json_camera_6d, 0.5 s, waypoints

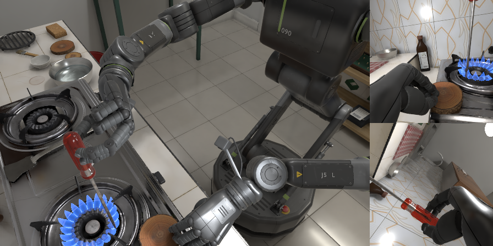R -165 40 440, -62 59 -52, 79 43 -44, 17, tips 17 31 124, 24 64 126, 6 63 125, -10 43 56, -22 41 51. L -17 225 594, -64 53 56, 46 -32 83, 0, tips 14 -42 123, 22 -51 126, 4 -50 125, -13 -50 122, -28 -53 109. Base. Camera 683, -1 -70 -72
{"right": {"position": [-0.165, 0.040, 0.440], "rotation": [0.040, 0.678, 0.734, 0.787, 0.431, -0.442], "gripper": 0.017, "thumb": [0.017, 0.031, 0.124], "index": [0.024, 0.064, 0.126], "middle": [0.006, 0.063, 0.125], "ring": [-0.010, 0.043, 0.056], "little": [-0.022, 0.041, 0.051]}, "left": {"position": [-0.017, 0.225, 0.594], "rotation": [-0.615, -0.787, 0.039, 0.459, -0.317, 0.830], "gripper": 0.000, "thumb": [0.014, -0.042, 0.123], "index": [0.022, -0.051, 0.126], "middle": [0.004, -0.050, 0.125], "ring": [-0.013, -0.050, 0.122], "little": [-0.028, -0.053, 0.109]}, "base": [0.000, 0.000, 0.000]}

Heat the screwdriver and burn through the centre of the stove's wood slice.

{"right": {"position": [-0.165, 0.038, 0.438], "rotation": [-0.006, 0.644, 0.765, 0.787, 0.475, -0.394], "gripper": 0.003, "thumb": [0.018, 0.055, 0.115], "index": [0.023, 0.050, 0.121], "middle": [0.005, 0.051, 0.120], "ring": [-0.010, 0.044, 0.056], "little": [-0.021, 0.041, 0.052]}, "left": {"position": [-0.017, 0.228, 0.598], "rotation": [-0.618, -0.786, 0.038, 0.461, -0.323, 0.827], "gripper": 0.000, "thumb": [0.014, -0.043, 0.123], "index": [0.021, -0.049, 0.125], "middle": [0.004, -0.049, 0.125], "ring": [-0.013, -0.052, 0.122], "little": [-0.028, -0.053, 0.109]}, "base": [0.000, 0.000, 0.000]}
